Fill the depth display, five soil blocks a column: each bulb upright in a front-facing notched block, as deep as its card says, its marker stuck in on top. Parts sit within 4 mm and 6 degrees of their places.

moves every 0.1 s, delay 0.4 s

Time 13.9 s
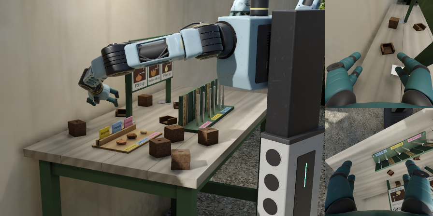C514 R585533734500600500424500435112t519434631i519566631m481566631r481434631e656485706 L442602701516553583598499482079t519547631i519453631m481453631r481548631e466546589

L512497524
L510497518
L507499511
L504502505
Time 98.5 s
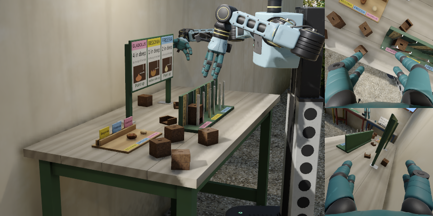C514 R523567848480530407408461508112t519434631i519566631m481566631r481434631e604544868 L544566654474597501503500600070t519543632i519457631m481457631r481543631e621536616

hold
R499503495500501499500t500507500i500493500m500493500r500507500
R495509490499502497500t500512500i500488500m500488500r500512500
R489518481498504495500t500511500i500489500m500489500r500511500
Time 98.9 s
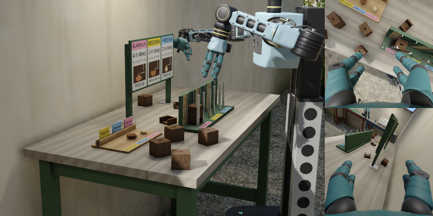C514 R523567848480530407408461508112t519434631i519566631m481566631r481434631e604544868 L544566654474597500504500600070t519543632i519457631m481457631r481543631e620536616

R482527471498505492500t500511500i500489500m500489500r500511500
R475538461497507489500t500511500i500489500m500489500r500511500
R471545453496509487500t500511500i500489500m500489500r500511500
R468550449495510486500t500502500i500496500m500496500r500504500
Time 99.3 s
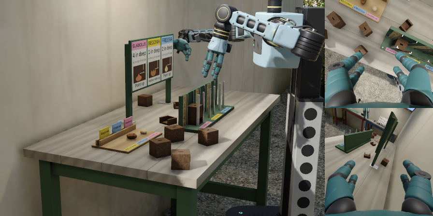C514 R522569846479530407408463509099t519443631i519558632m481558632r481442632e604544868 L544566654474597501504500600070t519543632i519457631m481457631r481543631e621536616

R467551447495511486500t500511499i500482499m500482499r500518499
R467551447495511486500t500502500i500497500m500497500r500503500
R468549447496510486500t500513499i500483499m500483499r500517499
R470539450497509489500t500497500i500505500m500505500r500495500
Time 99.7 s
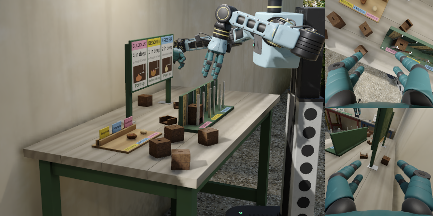C514 R511584830475528407404478520073t519456631i519545632m481545632r481455632e598553864 L544566654474597500504500600070t519543632i519457631m481457631r481543631e620536616

R472526453498507492500
R475511458499505496500
R477501461
R479496465500503500500
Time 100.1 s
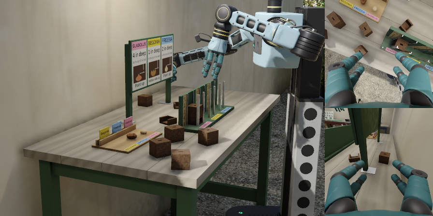C514 R500601812469527409405496531054t519464631i519534631m481534631r481466631e589563855 L544566654474597500504500600070t519543632i519457631m481457631r481543631e621536616

R480494468500504500500
R482493472500505500500e488496492
R484493476500506500500e489492496
R487494481500506500500e491491498
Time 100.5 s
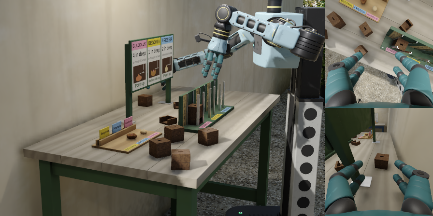C514 R492604800467527410406500534068t519458631i519542631m481542632r481458632e584565850 L544566654474597501504500600070t519543632i519457631m481457631r481543631e621536616

R490495486500505500500e492493498
R494498492
R497501497
R500502499
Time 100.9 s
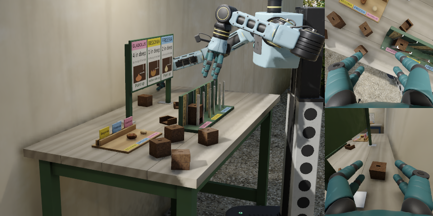C514 R485602790462527412408500539068t519458631i519542631m481542631r481458631e579564846 L544566654474597501504500600070t519543632i519457631m481457631r481543631e621536616

R501502500
hold
hold
R501500501
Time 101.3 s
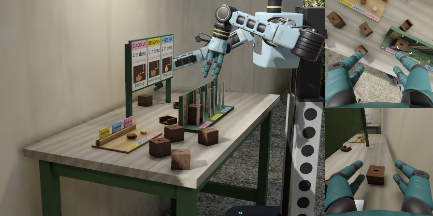C514 R482602787459527413409500542068t519458631i519542631m481542631r481458631e577563846 L544566654474597501504500600070t519543632i519457631m481457631r481543631e621536616

hold
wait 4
R502498500
hold
hold
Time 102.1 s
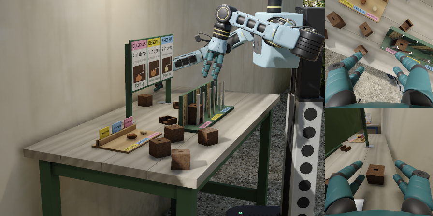C514 R482603787459527413409500542068t519458631i519542631m481542631r481458631e577563845 L544566654474597501504500600070t519543632i519457631m481457631r481543631e621536616

hold
R500500495500503500500
R499500489500505500500
R499501482500507500500
R498501478500508500500
R498504477500509500500e498497500
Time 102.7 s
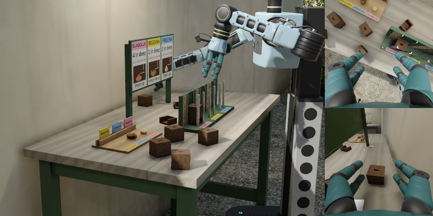C514 R483602787459528413409500542068t519458631i519542631m481542631r481458631e577563846 L544566654474597501504500600070t519543632i519457631m481457631r481543631e621536616

R498507479500508500500e496497498
R500514487500506500500e496501495
R500520494e496505492
R501524499
